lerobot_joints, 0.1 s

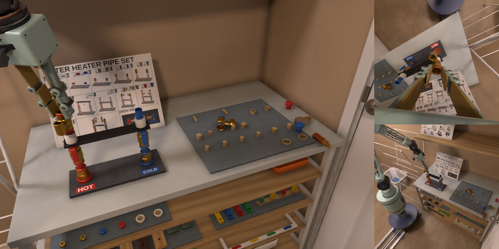R joints -7 4 130 3 32 -5, 565 73 278, 23 6 -97, -16 99 2, 31. Torso joints 11. Base. Camera 137 -496 623, 75 35 -55, 40 -92 -4
{"j1.pos": -6.7, "j2.pos": 4.2, "j3.pos": 130.3, "j4.pos": 3.2, "j5.pos": 31.7, "j6.pos": -4.6, "grip.pos": 17, "t1.pos": 11.2, "forward.pos": 0.0, "left.pos": 0.0, "turn_left.pos": 0.0}

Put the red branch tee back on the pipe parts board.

{"j1.pos": -5.1, "j2.pos": 5.2, "j3.pos": 128.5, "j4.pos": 7.2, "j5.pos": 35.1, "j6.pos": -23.3, "grip.pos": 11, "t1.pos": 11.3, "forward.pos": -0.1, "left.pos": -0.1, "turn_left.pos": 0.0}
